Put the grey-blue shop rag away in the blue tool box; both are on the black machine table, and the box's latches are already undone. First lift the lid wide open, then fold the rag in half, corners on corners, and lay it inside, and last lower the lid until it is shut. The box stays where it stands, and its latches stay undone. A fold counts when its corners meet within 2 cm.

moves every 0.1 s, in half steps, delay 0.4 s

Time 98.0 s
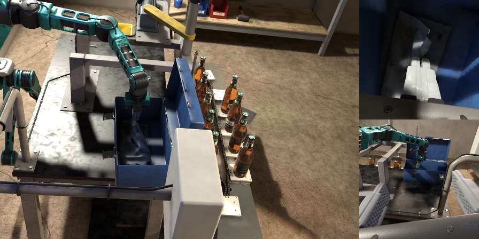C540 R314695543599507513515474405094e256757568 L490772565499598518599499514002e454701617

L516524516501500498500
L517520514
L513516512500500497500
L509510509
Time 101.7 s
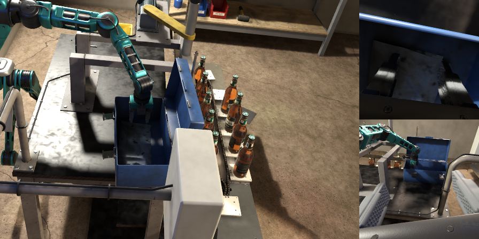C540 R314695543599507513515474405094e256757568 L495788581498599516599500514058e454700623

L497514525490496500500
L496518522490496500500
L498522513
L501518506
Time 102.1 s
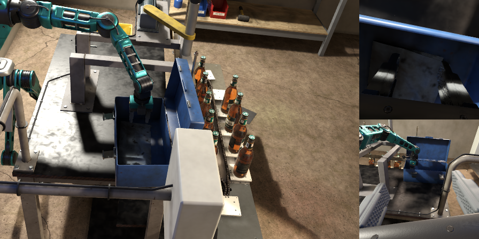C540 R314695543599507513515474405094e256757568 L495788583498599514599500515058e454699625

L500512500
hold
hold
L500508497
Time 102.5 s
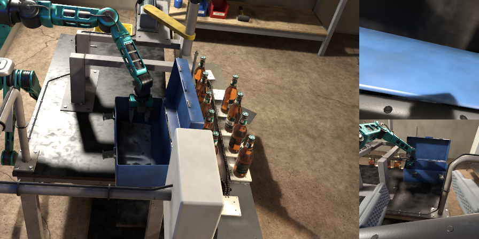C540 R314695543599507513515474405094e256757568 L495792586498600508598501517058e454698627

L500516497497500500500
L500514500
L499510502
hold
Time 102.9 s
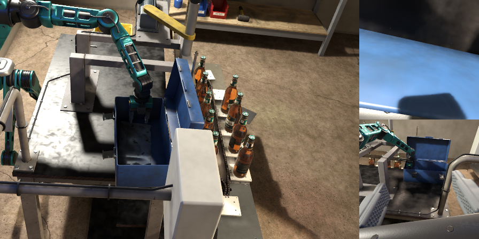C540 R314695543599507513515474405094e256757568 L495793587498600508598501517058e454698627

L500510500502500501506
hold
hold
hold
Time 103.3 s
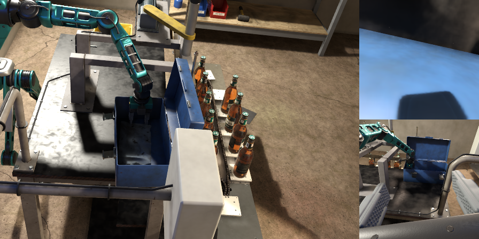C540 R314695543599507513515474405094e256757568 L495795586498600506598501517058e454699626

L499510502502500501505
hold
L499510502502500501505
hold
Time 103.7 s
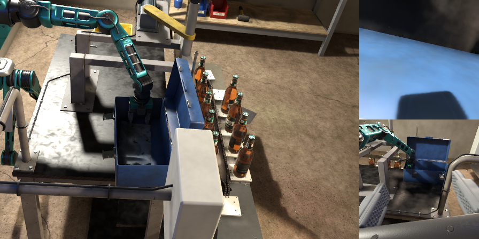C540 R314695543599507513515474405094e256757568 L495795586498600506598501518063e454699626

L499510502502500501504
hold
hold
hold
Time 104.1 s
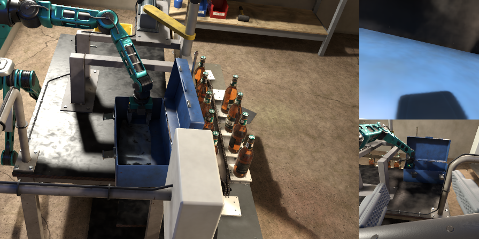C540 R314695543599507513515474405094e256757568 L495795586498600506598501518072e454699626

hold
hold
L500502500500500500500
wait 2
L500502500
L500502500500500500506
hold
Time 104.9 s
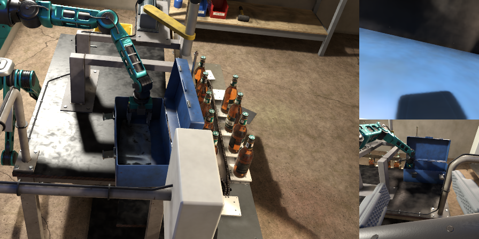C540 R314695543599507513515474405094e256757568 L495795586498600506598501518076e454698627

hold
hold
L500502500502500501504
hold
L500502500500500500500
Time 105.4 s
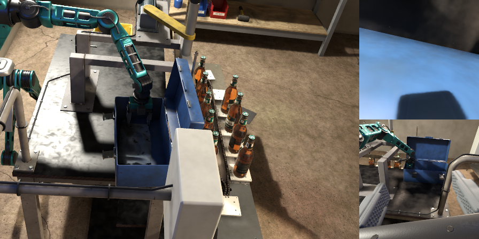C540 R314695543599507513515474405094e256757568 L495795586498600506598501518082e454698627

hold
hold
L500500500
L500496500502500501500
L501484498504500501500
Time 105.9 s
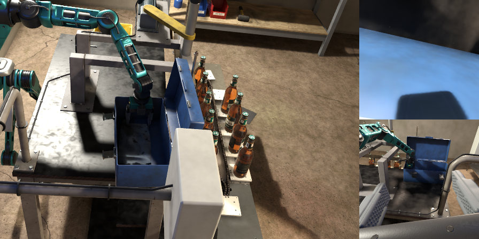C540 R314695543599507513515474405094e256757568 L495795586498600506598501518085e454699626

L501470496506500499504
L502466487506502499500
L505466476507504500506
L507472470507504500500
L507480470507504500500
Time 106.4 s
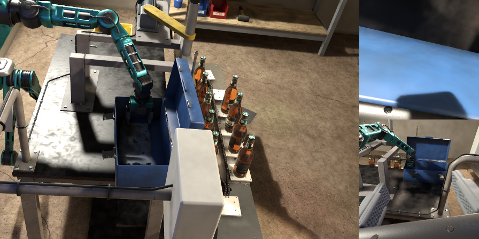C540 R314695543599507513515474405094e256757568 L495791586498600509598501518088e454698627

L504490481504504501500
L501496491
hold
hold
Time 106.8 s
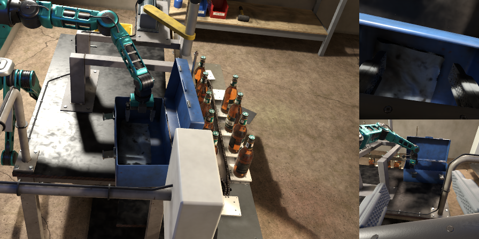C540 R314695543599507513515474405094e256757568 L496785580498599514599500515094e454700623

L499502474491502499479
L500504446482506497462
L500508424478508496500
L501514417475508497461
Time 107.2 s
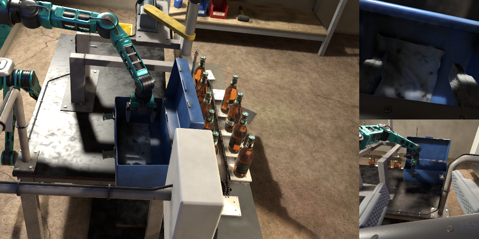C540 R314695543599507513515474405094e256757568 L496784579498599515599500514094e454700622

L502520422480508498500
L503522438484506498500
L501526454488502499500
L503530472493502500500
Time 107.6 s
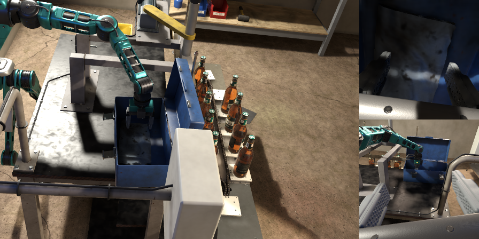C540 R314695543599507513515474405094e256757568 L496786564500600499600500508074e454703618

L502532487
L501528496498500499500
L500514500
hold
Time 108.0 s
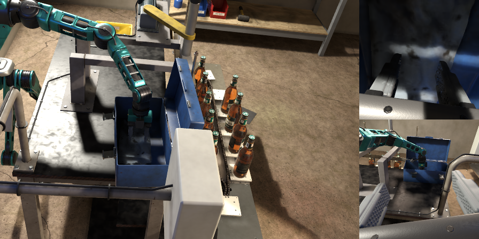C540 R314695543599507513515474405094e256757568 L497792553500600490600500505052e452708610

L497508505
L494508508502498501500
L490508515502496501500
L487508518502496501500
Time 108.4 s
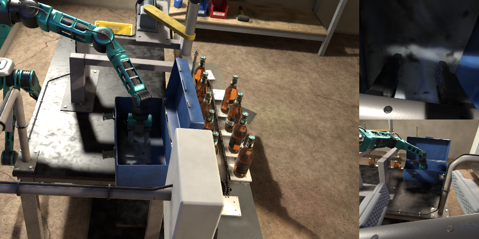C540 R314695543599507513515474405094e256757568 L497795553501599489600500505052e452710609

L487508518502496501500
L487508518500494500500
L488508516
L491508516502498501500
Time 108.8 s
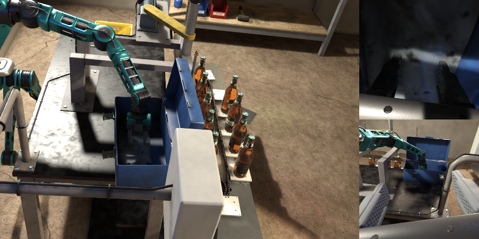C540 R314695543599507513515474405094e256757568 L496795554501599489600500507052e452709611

L495508511502498501500
L495506506
L497492505
L497474498500502500500
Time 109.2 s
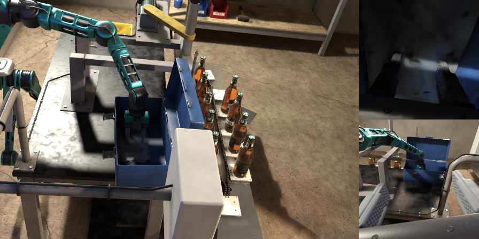C540 R314695543599507513515474405094e256757568 L493795558502599489599499511052e453706616

L499458477496506499500
L500450456492510501493
L501454430487514501500
L503458411483518500484
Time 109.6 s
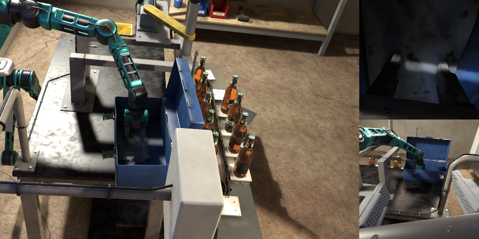C540 R314695543599507513515474405094e256757568 L493792558502599489599500511052e453704617

L501470410481518499500
L502484418483516500490e488516445
L504492436487512501500
L504494456490508500500
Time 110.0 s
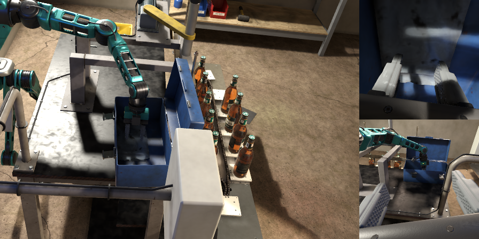C540 R314695543599507513515474405094e256757568 L493782544500598480600500500040e453706612

L501498478
L499500494498502499500
L500500500
hold
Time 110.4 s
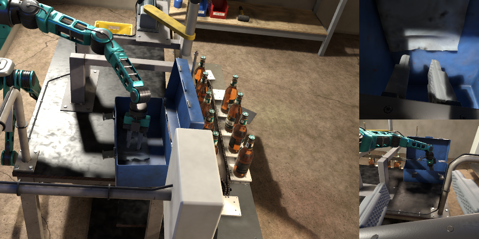C540 R314695543599507513515474405094e256757568 L493779529497595470600500491030e450709602

L502502501500500500538
L504506498497498500500
L507512493493496503500
L510520490490496503500
L510528490489496502500
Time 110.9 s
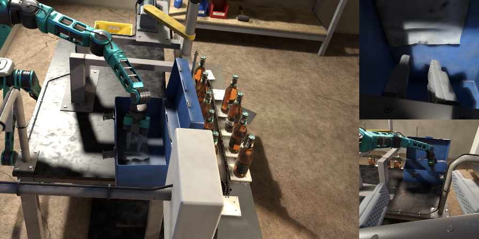C540 R314695543599507513515474405094e256757568 L493779528497595469599500489030e450709601

L509530491492496501500
L507530490494496501500
L505528494496498499500
L501526498
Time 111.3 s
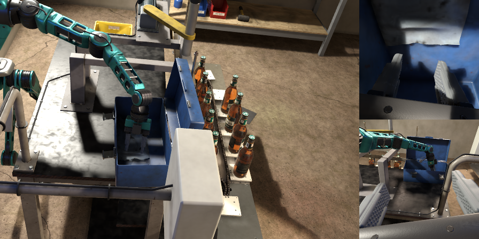C540 R314695543599507513515474405094e256757568 L495783527496593464600501492059e449712599

L500522500
L500520500
L500520500
L500518500
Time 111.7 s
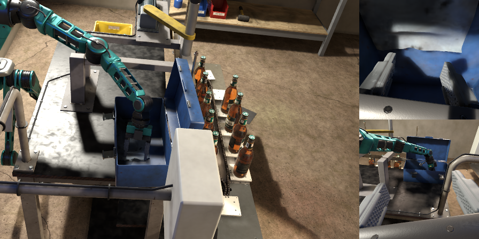C540 R314695543599507513515474405094e256757568 L496789526497592460600501494068e447717595

L500512500
L499512502
hold
hold
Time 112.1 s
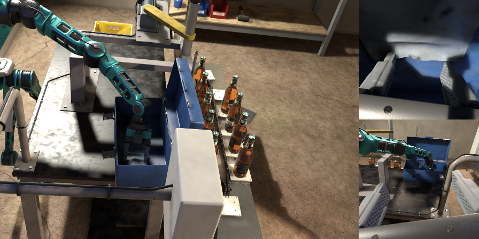C540 R314695543599507513515474405094e256757568 L496794525497592460600501494068e445720592

hold
L501502498500500500500
hold
hold
hold
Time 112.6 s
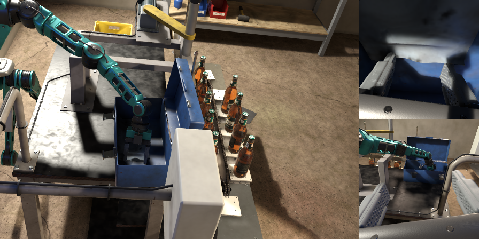C540 R314695543599507513515474405094e256757568 L496794525497591459600501494068e444720592

L500500500
hold
hold
hold
hold
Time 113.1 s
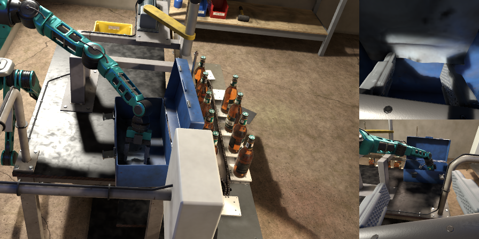C540 R314695543599507513515474405094e256757568 L496794525497591459600501494068e445720592

L500504500500500500505
L499508502502500501500
L499510502
hold
L497510500501502498506
hold
L499510502502500501500
